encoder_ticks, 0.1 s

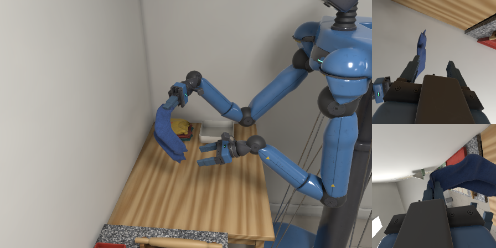R joints -7 37 100 56 -79 51, 660 42 423, 41 88 -24, -6 -24 -97, 7. L joints -20 -13 136 -17 -53 -154, 516 115 245, 94 -8 -33, 3 99 -17, 70. Torso joints 658. Base. Camera 422 1095 937, 13 -87 -48, -99 -13 -5
1966,2465,3182,2691,1145,2624,7,1822,1896,3592,1850,1440,291,70,658,0,0,2048

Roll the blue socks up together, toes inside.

1952,2446,3219,2637,1169,2663,5,1813,1952,3593,1861,1353,256,67,658,0,0,2048
